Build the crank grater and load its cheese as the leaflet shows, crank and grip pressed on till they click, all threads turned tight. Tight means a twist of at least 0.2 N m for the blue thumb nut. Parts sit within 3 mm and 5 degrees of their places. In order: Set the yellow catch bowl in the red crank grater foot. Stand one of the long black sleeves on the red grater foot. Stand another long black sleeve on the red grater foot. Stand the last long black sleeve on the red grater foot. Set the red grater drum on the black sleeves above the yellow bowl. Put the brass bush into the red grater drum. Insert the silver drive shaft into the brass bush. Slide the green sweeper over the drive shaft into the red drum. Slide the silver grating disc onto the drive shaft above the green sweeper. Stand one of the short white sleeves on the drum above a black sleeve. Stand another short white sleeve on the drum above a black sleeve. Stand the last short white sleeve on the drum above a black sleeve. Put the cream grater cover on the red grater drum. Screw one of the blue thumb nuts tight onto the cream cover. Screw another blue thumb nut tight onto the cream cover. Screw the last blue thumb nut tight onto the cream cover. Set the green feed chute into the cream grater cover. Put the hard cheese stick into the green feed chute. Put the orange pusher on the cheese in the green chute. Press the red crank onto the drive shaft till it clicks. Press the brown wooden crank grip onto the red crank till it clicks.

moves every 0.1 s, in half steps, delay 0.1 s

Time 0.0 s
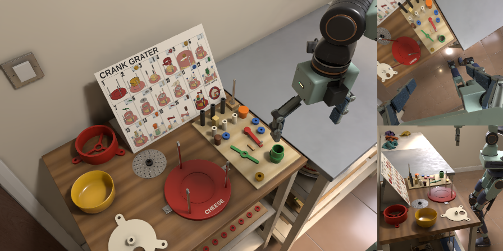C550 R558639363500600501595500531138e631553316

hold
B500501501
B501504502
B502508504
B503512507
B503516509
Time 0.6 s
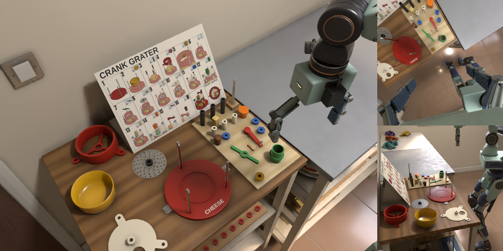C550 R557639363499600501595500531138e630553316

B504519511
B505523513
B506526515
B506528516
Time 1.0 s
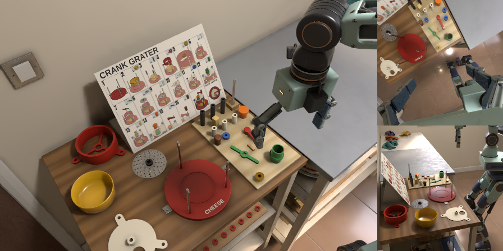C550 R546639359499600501594500534138e621553315

B506531517
B507533518
B507536520
B507537521
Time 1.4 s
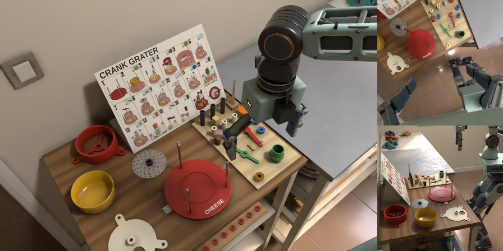C550 R532639353499600501592500538138e607553312

B508538522
B508538522
B508538522
B508538522
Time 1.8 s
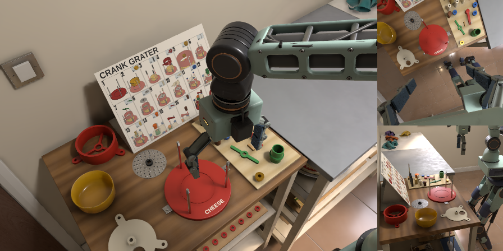C550 R510639343500600501589500545138e590553308

B508538521
B507537521
B507536520
B507534519
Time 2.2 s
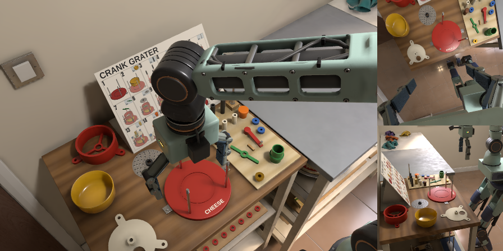C550 R491639332499600501586500551138e573553302

B507532518
B506530517
B505527515
B505523514
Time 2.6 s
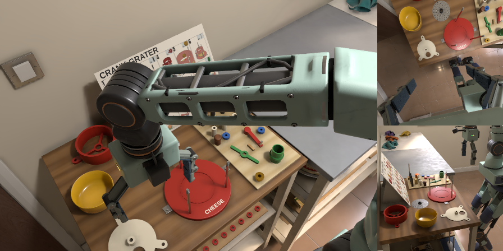C550 R475639322500600501583500555138e559553297

B505519512
B504516509
B503513507
B502509505
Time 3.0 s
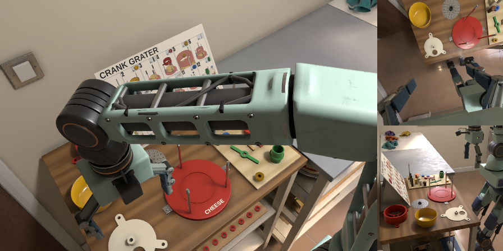C550 R465639315499600501581500558138e550553293

B501505503
hold
hold
R489520521
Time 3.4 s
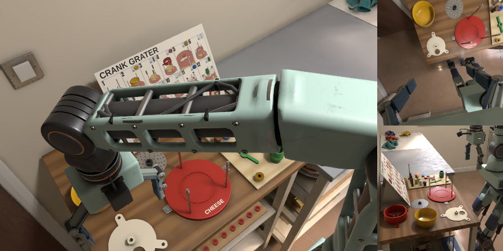C550 R463639313499600501581500559138e547553292

R476542544499500502500
R466556559
R464558563499498502500
R463560565498498504500
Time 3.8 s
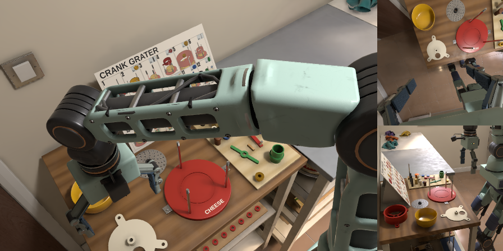C550 R458646321499600500581501559138e542555301

R462560567
R462562567498500504500
R463560565
R466556559500498504500
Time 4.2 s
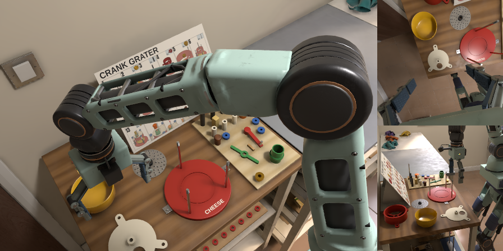C550 R450659335498600498580503560138e532561316

R471550553
R479534539
R484520526501500503500
R493510510
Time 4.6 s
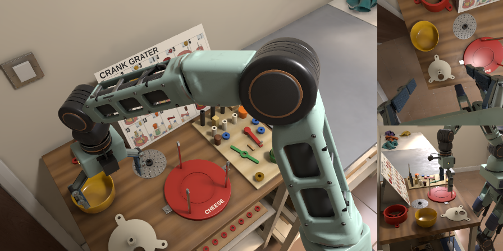C550 R444670346496600498580504560138e525568326

hold
hold
R500498500
hold
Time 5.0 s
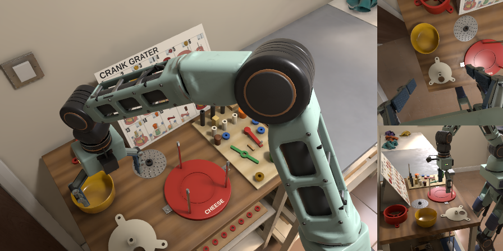C550 R443671348495600498579505561138e525568327

hold
R489514521499500502460
R476530544497500501460
R470550559497500501460
R467560560498498504460e468554554
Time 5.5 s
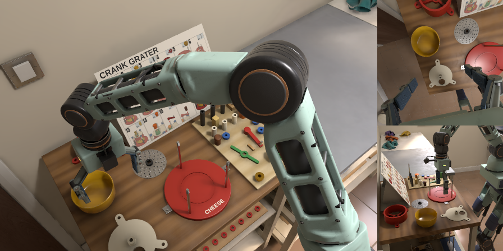C550 R441674352495600497579506560127e522572331

R468566563498498504460
R468564564498500504460
R468560558500500504460
R473554552501500503461
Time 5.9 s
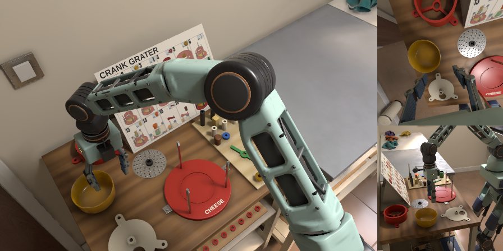C550 R435686364494600495579508561077e515585342

R481538538501500503500
R487526525
R492512514
R494506508
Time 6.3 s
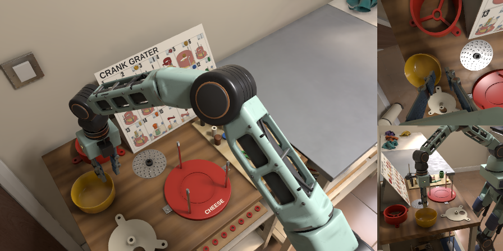C550 R430697375492600495579509561031e510594347

hold
R500502500
hold
hold
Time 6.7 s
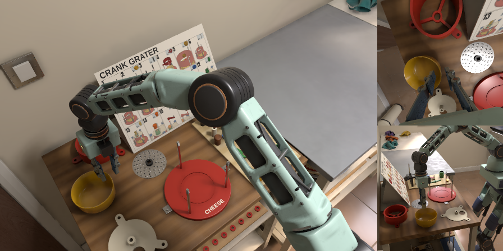C550 R429698376492600495579509561031e509595347

R498522499
R497542497
R497544497
R499532497
